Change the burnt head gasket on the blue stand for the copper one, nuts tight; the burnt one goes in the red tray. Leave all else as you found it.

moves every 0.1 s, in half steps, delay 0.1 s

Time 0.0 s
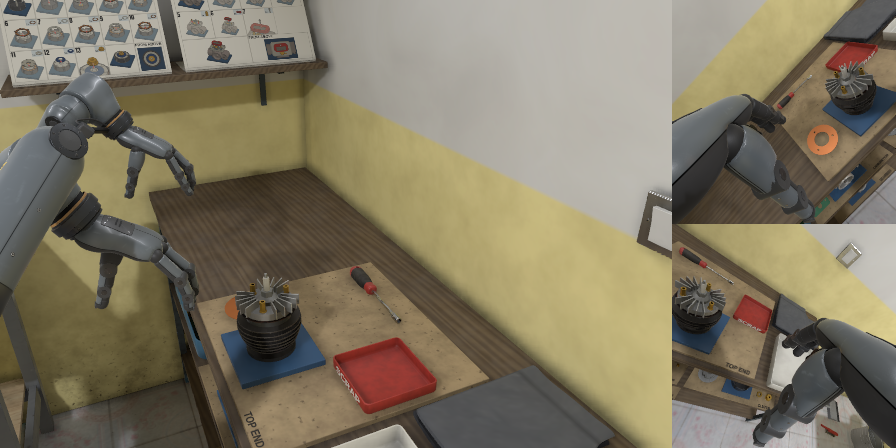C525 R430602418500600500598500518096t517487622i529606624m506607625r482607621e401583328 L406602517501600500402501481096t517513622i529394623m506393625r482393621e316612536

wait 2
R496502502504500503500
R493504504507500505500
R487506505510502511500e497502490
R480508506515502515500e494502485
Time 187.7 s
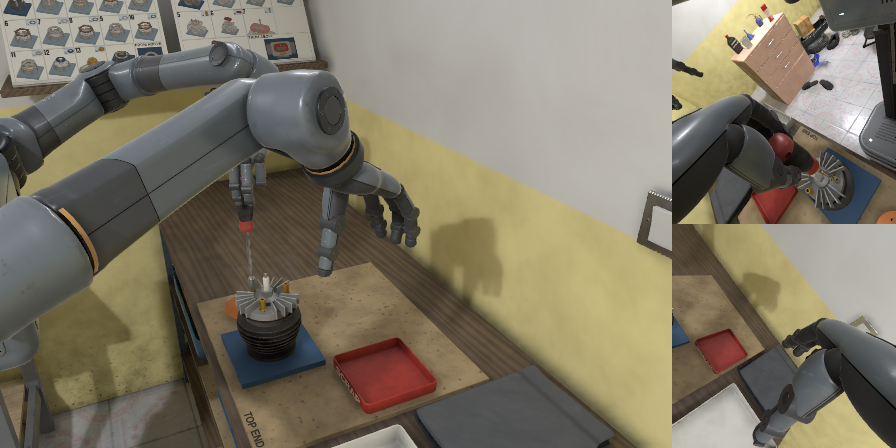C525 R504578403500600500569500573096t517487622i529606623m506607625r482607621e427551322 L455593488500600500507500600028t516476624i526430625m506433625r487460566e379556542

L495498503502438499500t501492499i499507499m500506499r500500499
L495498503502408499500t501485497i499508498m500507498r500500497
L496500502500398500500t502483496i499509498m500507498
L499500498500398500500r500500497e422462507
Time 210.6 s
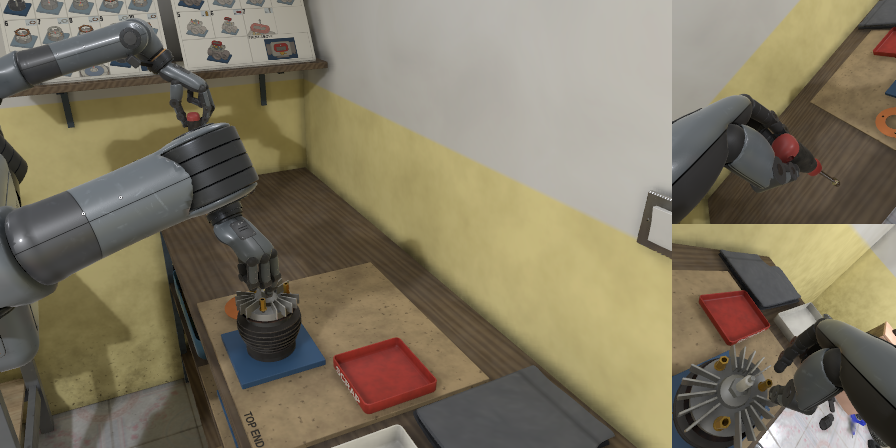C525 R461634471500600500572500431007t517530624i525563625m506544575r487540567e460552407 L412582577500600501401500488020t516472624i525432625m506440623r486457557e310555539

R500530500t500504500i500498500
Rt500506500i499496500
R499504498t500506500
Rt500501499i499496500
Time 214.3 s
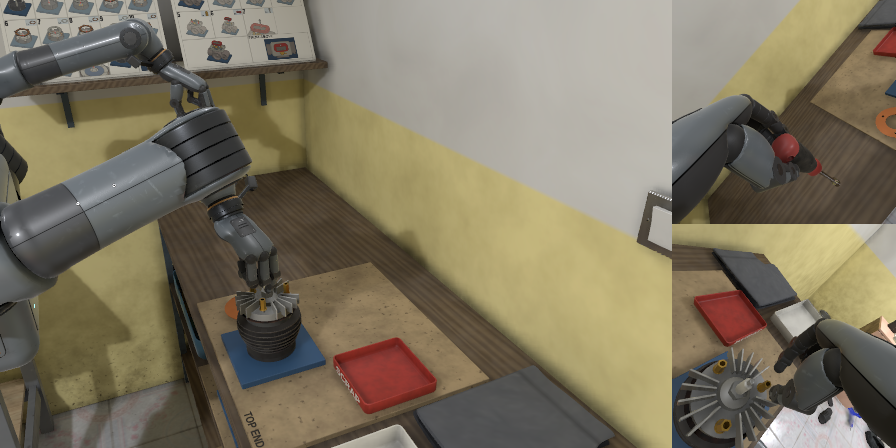C525 R461632472500600500570500429006t517530624i525563625m506544574r487540566e458548408 L412582577500600501401500488020t516472624i525432625m506440623r486457557e310555539

hold
R498516501500508500500
R498532501500514500500
R500536500500510500500
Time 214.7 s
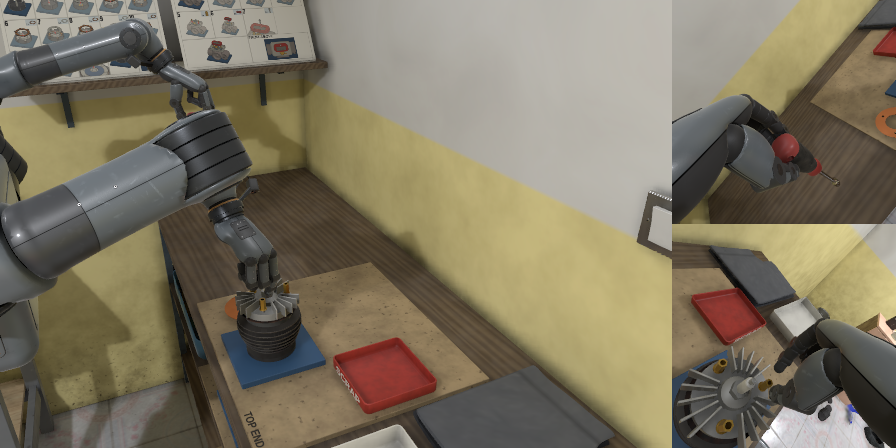C525 R461634472500600500568500426006t517530624i525563625m506544574r487540566e458549409 L412582577500600501401500488020t516472624i525432625m506440623r486457557e310555539

R500530500t500503500i500498500
R500516500t500505500i500496500
R499504498t500505500i500496500
Rt500500499i499495500
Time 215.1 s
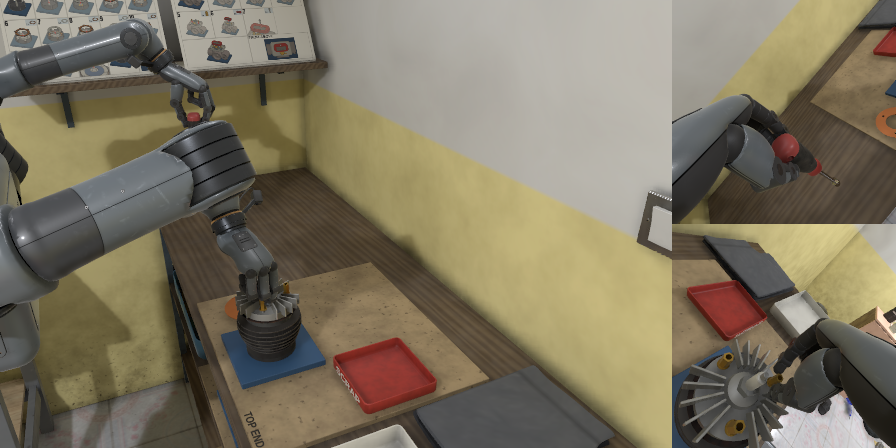C525 R461639472500600500565500424003t517532624i525560625m506544574r487540566e458553411 L412582577500600501401500488020t516472624i525432625m506440623r486457557e310555539

Rt500499499i499495500
Ri500497500
Rt501506499i500497498
Rt501512498i499494497m500500498r500500498
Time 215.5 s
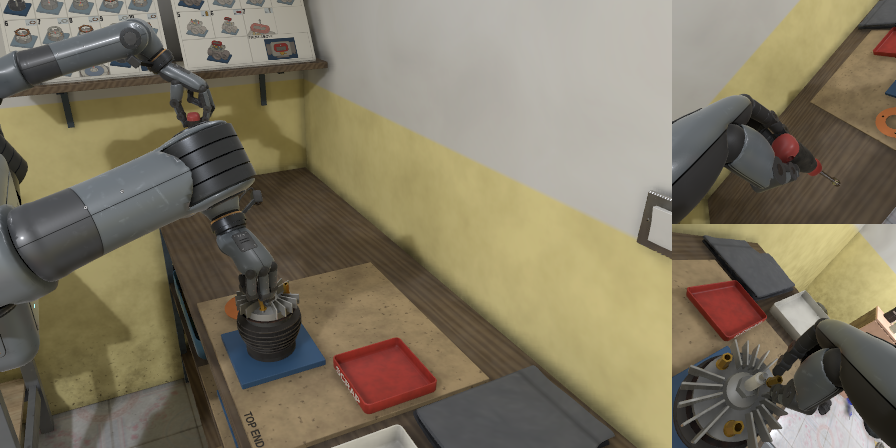C525 R461639472500600500566500424002t516531623i524556625m506544574r487540566e458553411 L412582577500600501401500488020t516472624i525432625m506440623r486457557e310555539

Rt502515496i499490495m500500497r500500497
Rm500500497r500500497
Rt502514496i499490496m500500497r500500497
R501500497m500500497r500500497
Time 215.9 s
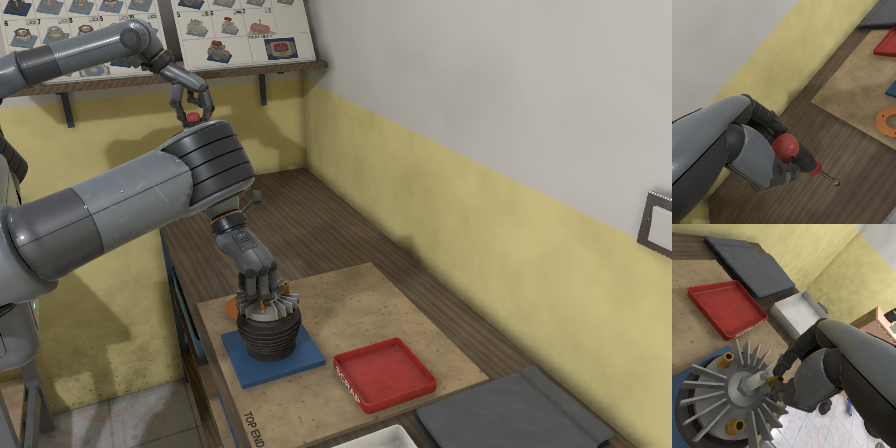C525 R461639472500600500566500425000t516533624i524556624m506544571r487540563e458553411 L412582577500600500401500488020t516472624i525432625m506440623r486457557e310555539

Rm500500497r500500497
Rm500500497r500500497
hold
Ri499490496m500500497r500501498
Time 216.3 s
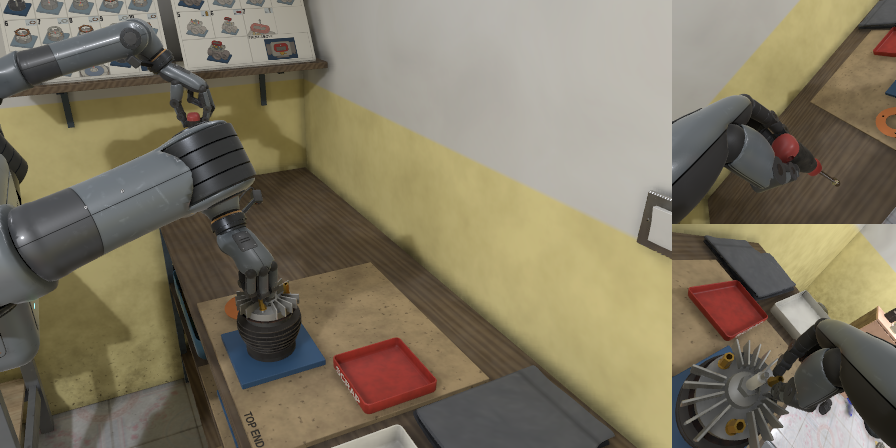C525 R461639472500600500566500425000t515533624i524556624m506544568r487540559e458553411 L412582577500600501401500488020t516472624i525432625m506440623r486457557e310555539

hold
Rt502510497i499492497
Rt501503499i500498499m500500501
Rt500499500i500501500m500500502r500499501
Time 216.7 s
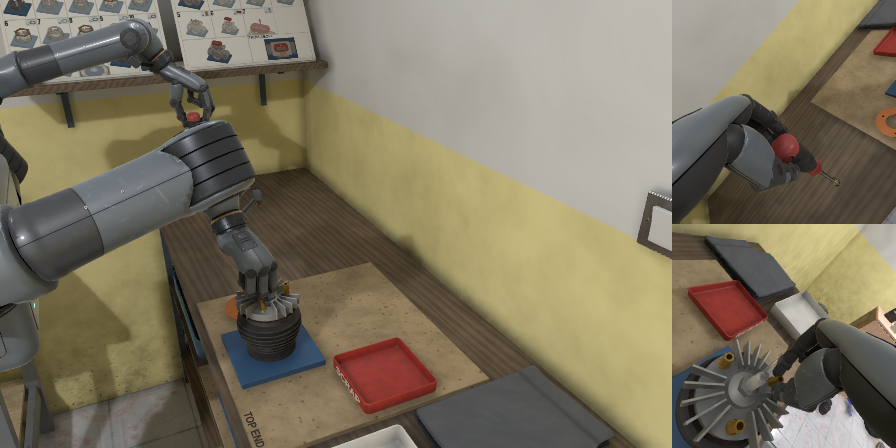C525 R461639472500600500566500425000t515533624i524556624m506544565r487541558e458553411 L412582577500600501401500488020t516472624i525432625m506440623r486457557e310555539

Rt500499500i500501500
Rt500498500i500502500
Rt500498500i500502500
hold
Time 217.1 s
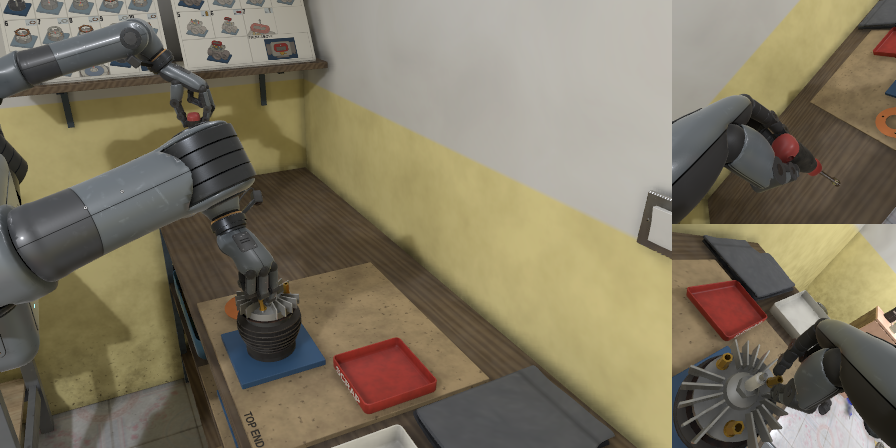C525 R461639472500600500565500424003t515531624i524558624m506544567r487540559e458553411 L412582577500600501401500489020t516472624i525432625m506440623r486457557e310555539

Ri500502500m500500503r500500503
Rt501500500i500502501m500500505r500500505
Ri500502501m500500506r500500506
R500498500t501501500
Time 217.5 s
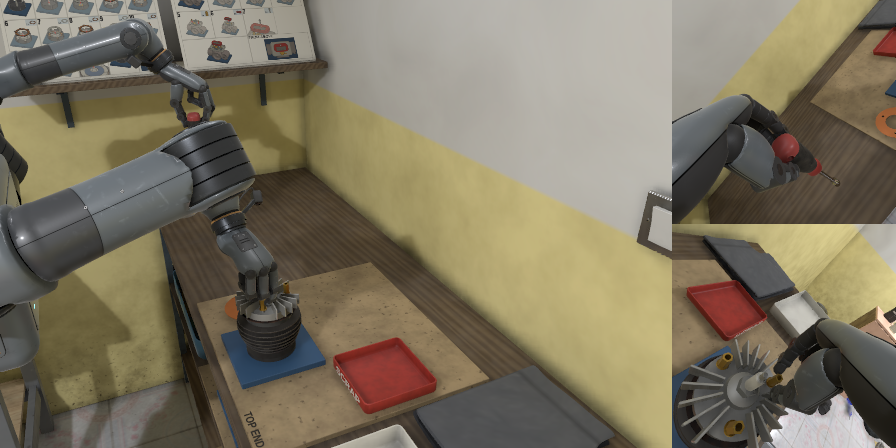C525 R461639472500600500566500424005t516530624i525560625m506544571r487540563e458553411 L412582577500600501401500489020t516472624i525432625m506440623r486457557e310555539

Ri500501500m500500503r500500503
Rt501504500i500497500
Rt501506500i500495500
Ri499494500
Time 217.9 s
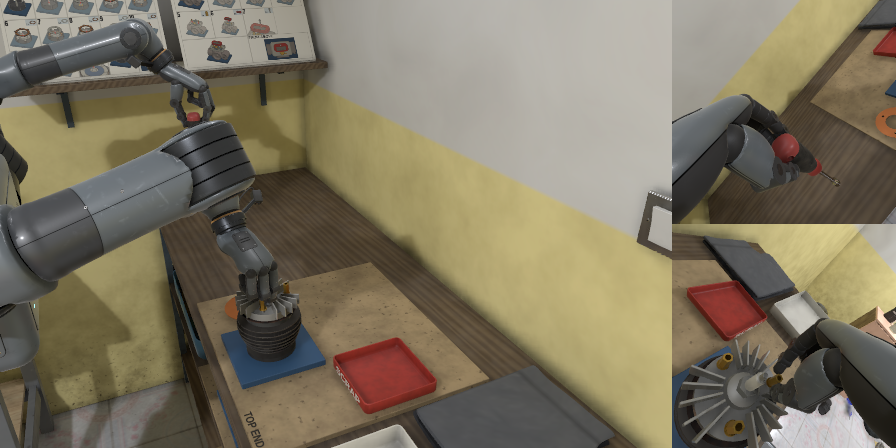C525 R461639472500600500566500424003t516532624i525560625m506543575r487540566e458553411 L412582577500600501401500488020t516472624i525432625m506440623r486457557e310555539

Rt500500499i499494500
R501500497t500503499i500497499
Rt501508498i500493497m500500498r500500499
Rt501512497i499492496m500500497r500500497
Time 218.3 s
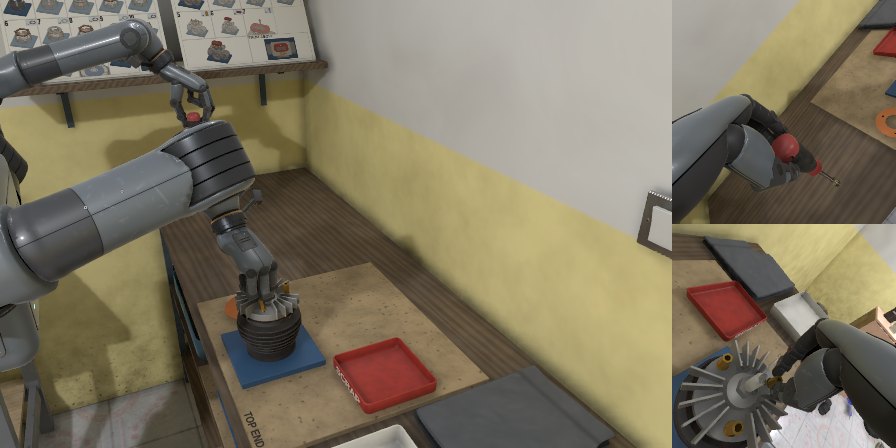C525 R461639472500600500566500424000t516534624i524556625m506543575r487540566e458553411 L412582577500600501401500488020t516472624i525432625m506440623r486457557e310555539

Ri499490496m500500497
Rt502511497i499488496m500500497r500500497
Rm500500497r500500497
Ri499488495m500500497r500500497
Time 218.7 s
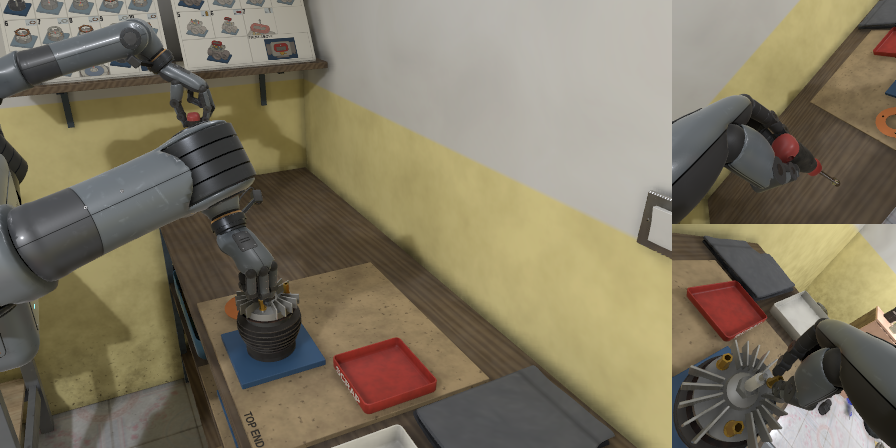C525 R461639472500600500566500424000t516536623i524556625m506544571r487540563e458553411 L412582577500600501401500488020t516472624i525432625m506440623r486457557e310555539

R500500500500494500500
R500498500502466499500i499489495m500500497r500500497
R502498499502434499500e506478465
R503498496500418500500t504511497m500500497r500501498
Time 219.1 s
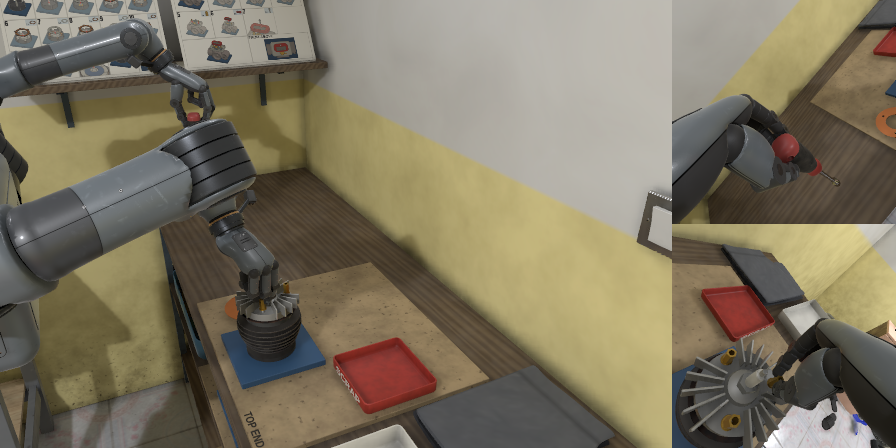C525 R461639472500600500578500437000t515536623i524556625m506544567r487540559e459552409 L412582577500600500401500488020t516472624i525432625m506440623r486457557e310555539

R503498496500414500500
R502498499502414499500e511480435
R503500501503416501500m500501498r500501499
R503500501501416502500e508490426
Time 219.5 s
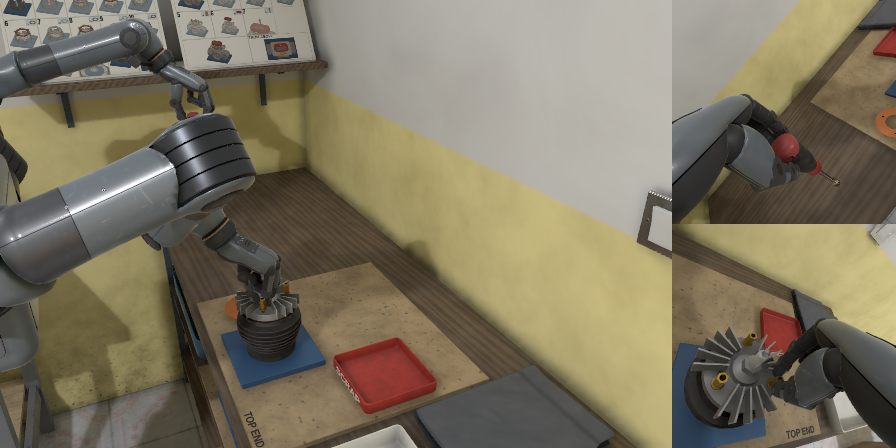C525 R462638472500600500600500497000t516536624i524556625m506544565r487541558e461547398 L412582577500600501401500489020t516472624i525432625m506440623r486457557e310555539

R503500501500416500500
R503498501502414499500e504498421
R503498501503420501500
R503496501503450501500
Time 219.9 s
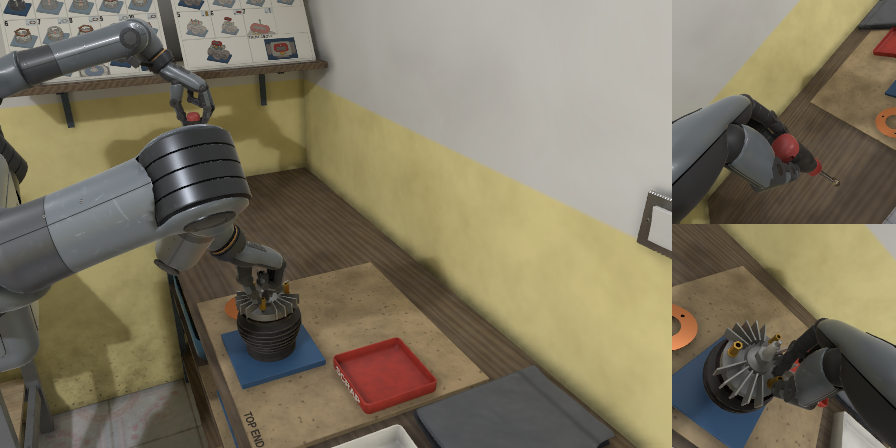C525 R462638472501600499582500557000t516536624i524556625m506545563r487542557e462546382 L412582577500600501401500488020t516472624i525432625m506440623r486457557e310555539

R503496501
R501494502
R499488503
R500484500
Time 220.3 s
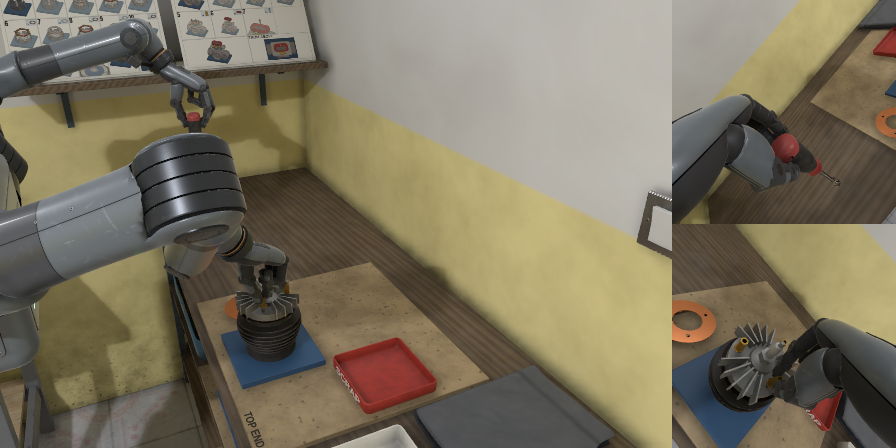C525 R462637472500600500573500568000t516536624i524556625m506545563r487542557e462546376 L412582577500600501401500488020t516472624i525432625m506440623r486457557e310555539

R501484497
R501490497
hold
hold
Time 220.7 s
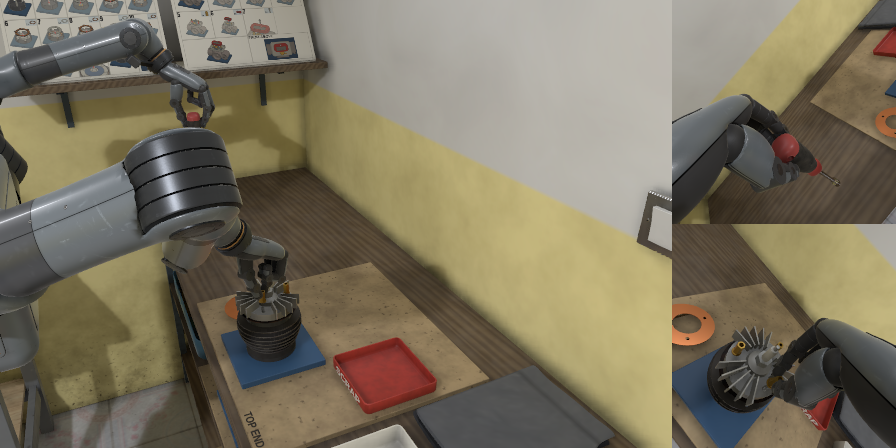C525 R462635472500600500573500568000t516536624i524556625m506545563r487542557e461545375 L412582577500600501401500488020t516472624i525432625m506440623r486457557e310555539

hold
R502454495500498500500e482468482
R503414480500496500500e467448454
R506432443500482500500e463470409
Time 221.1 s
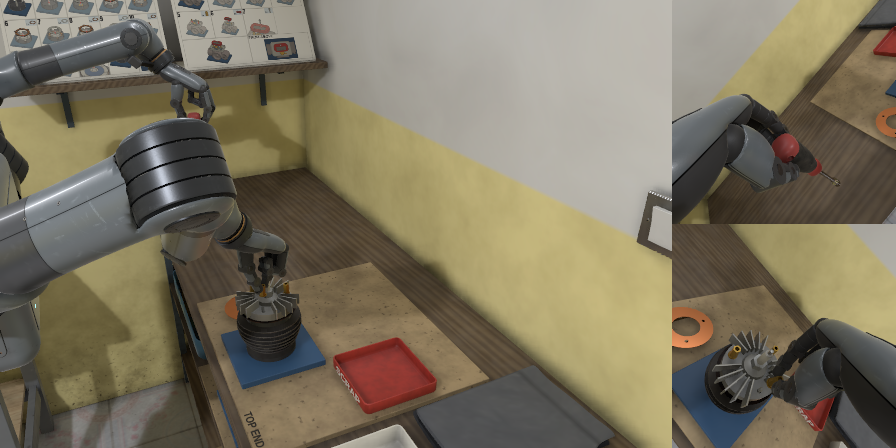C525 R463628472500600500573499569000t516536624i524556625m506545563r487542557e459542374 L412582577500600500401500488020t516472624i525432625m506440623r486457557e310555539

R508478408500466500500e463506377
R511518406500464500500e464514393
R513540421500466500500e462492436
R511560431498466501500e473502453
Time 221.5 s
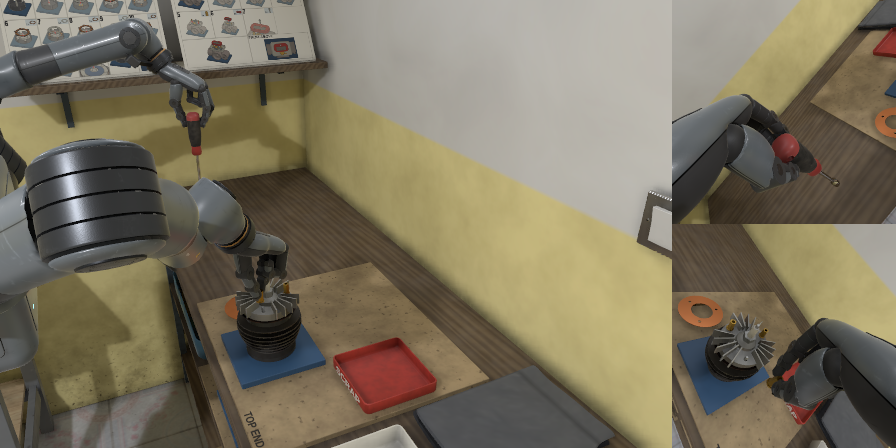C525 R464626454501600500556499583000t516536624i524556625m506545563r487542557e451540352 L412582576500600501401500489020t516472624i525432625m506440623r486457557e310555539

R508578433498464501500e487546441
R507592428501460502500e493572440
R512596424501460502500e493566447
R514596423500460500500e495550464
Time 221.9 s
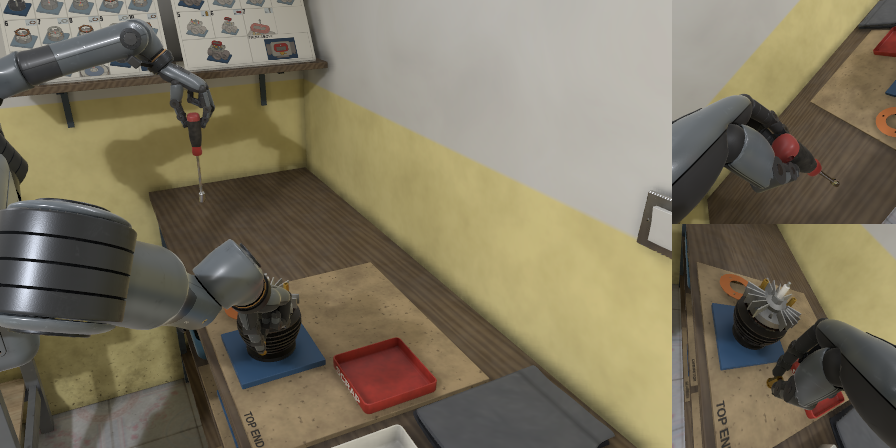C525 R466643439500600500530500595000t516536624i524556625m506545563r487542557e447548340 L412582577500600500401500488020t516472624i525432625m506440623r486457557e310556539

R511600431499462498500e504538486
R506594452499472498500e514536501
R502582478499486498500e521544505
R500560496e517544502
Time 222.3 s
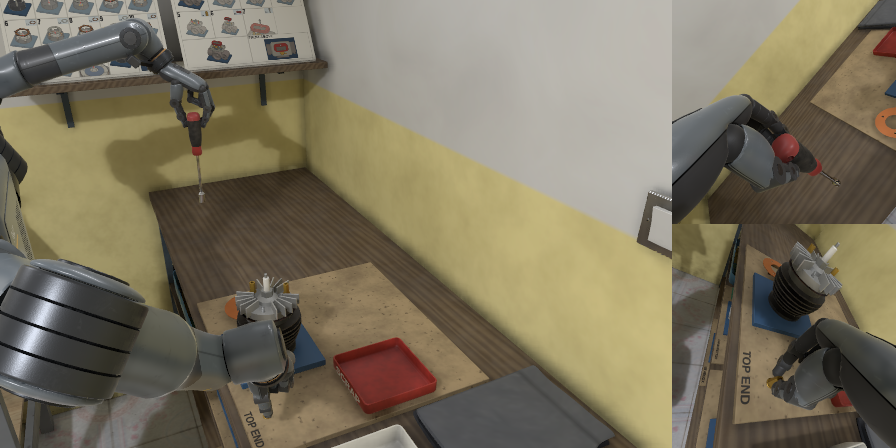C525 R468664426500600500507500600000t516536624i524556625m506545563r487542557e448557336 L412582577500600501401500488020t516472624i525432625m506440623r486457557e310555539

R500530500e508530503
Rt505511497r500501499
hold
hold
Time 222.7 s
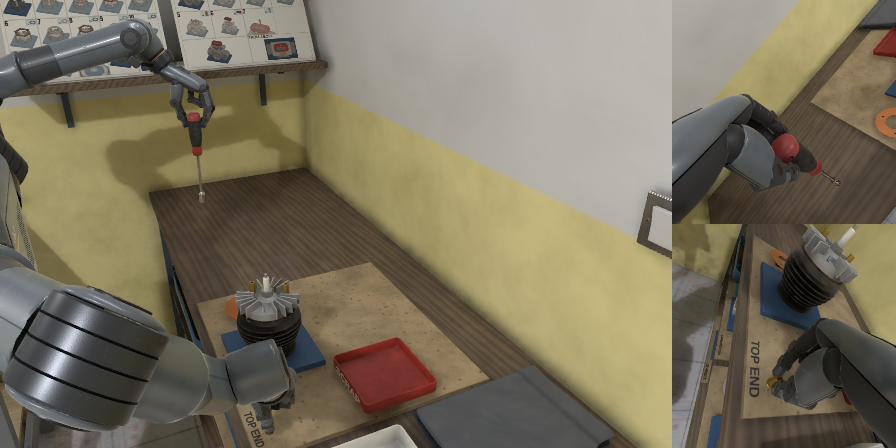C525 R468670426500600500507500600000t517536624i524556625m506545563r486543557e450564336 L412582577500600501401500488020t516472624i525432625m506440623r486457557e310556539

R500500500 Lt502487496i499513496m500503498
hold
R501504497
R499508498
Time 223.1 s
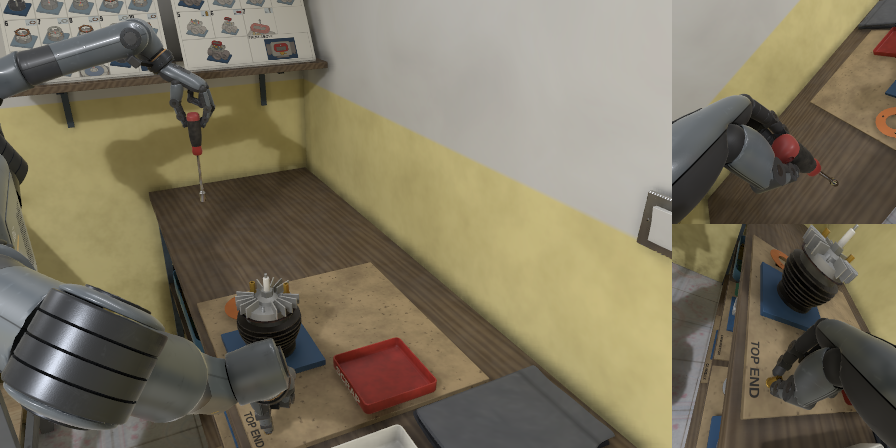C525 R468670426500600500507500600000t518536624i524556625m506545563r486543556e450564336 L412582577500600501401500488020t516473623i525433625m506440622r486457557e310556539

R498510501t502512496
R498512501
R500512500
R500512500
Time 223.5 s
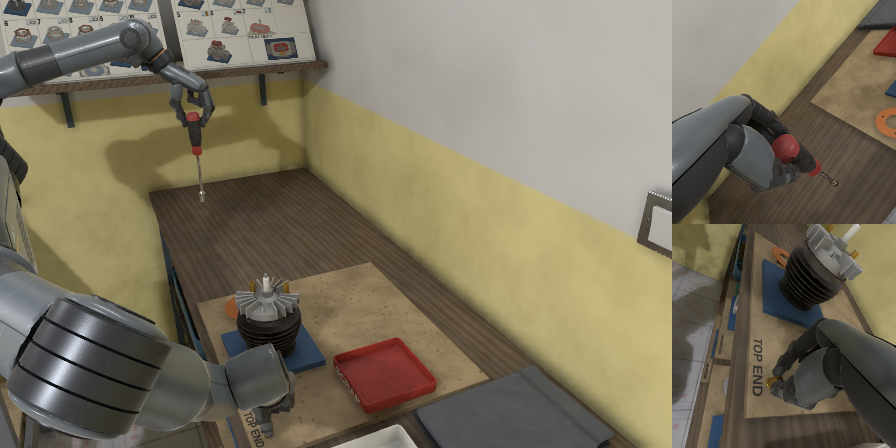C525 R468672426500600499507501600000t517536624i524556625m506545563r486543556e450566336 L412582577500600501401500488020t516473623i525433625m506440622r486457557e310556539

R500500500
hold
hold
hold
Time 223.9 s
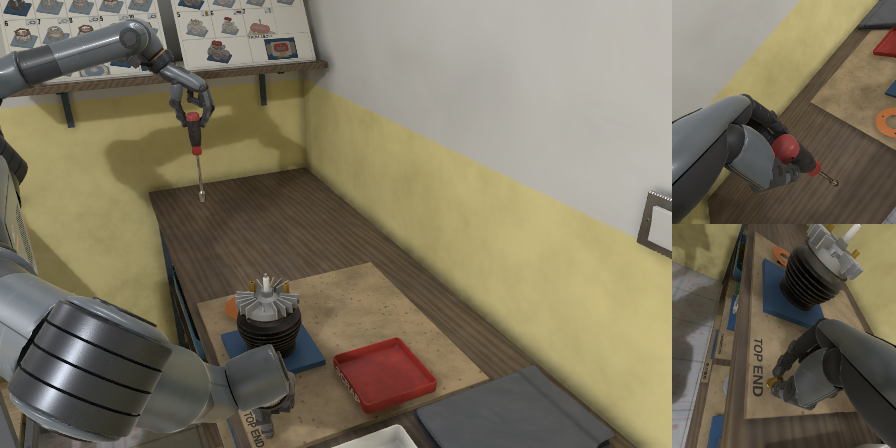C525 R468673426500600500507500600000t516536623i524556625m506545563r486543556e451566336 L412582577500600501401500488020t516473623i525433625m506440622r486457557e310556539

hold
hold
Rt503511497i499490496
R501500497t502505498i500495498
Rt500499500i500501500
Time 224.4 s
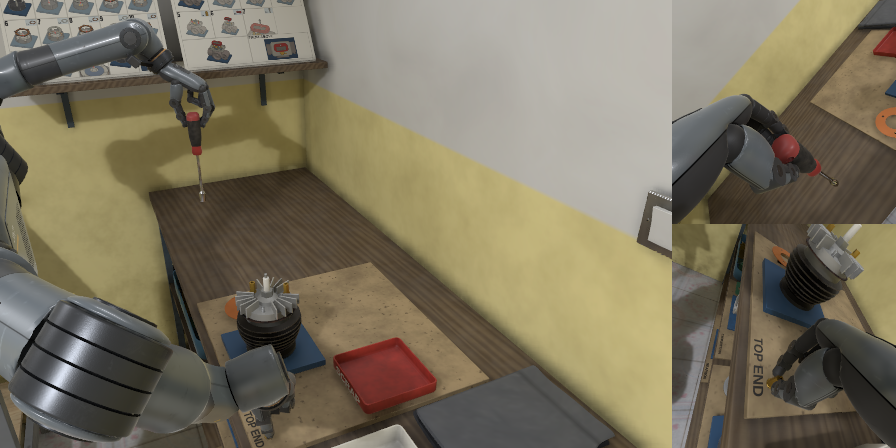C525 R468673426500600500507500600000t516536624i524556625m506545563r486543556e451566336 L412582577500600501401500488020t516473623i525433625m506440622r486457557e310556539

hold
R500500500t500499500i500501500
Rt500498500i500502500
Rt500497500i500503500
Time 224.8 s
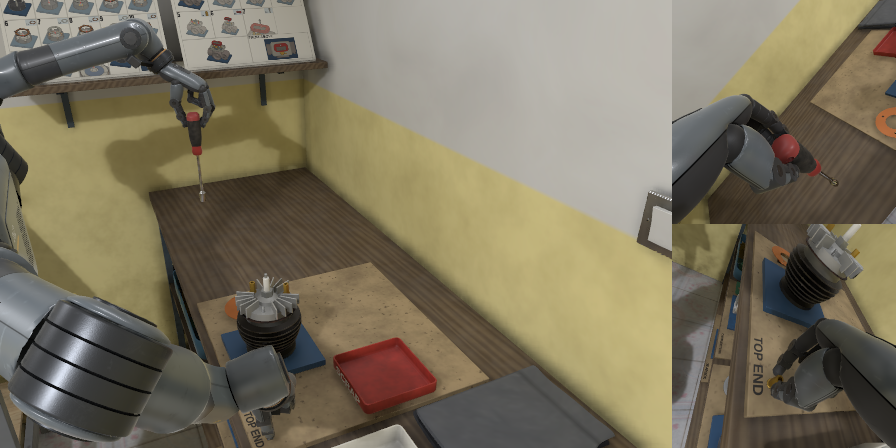C525 R468673425500600500507500600001t516534624i524558625m506545563r486543556e450566336 L412582577500600501401500488020t516473623i525433625m506440622r486457557e310556539

Rt500496500i500504500m500499505r500498504 Lt503485497m500501500
Rm500500506r500499505
Ri500502500m500501507r500500506
Rt501500500m500500506r500499506
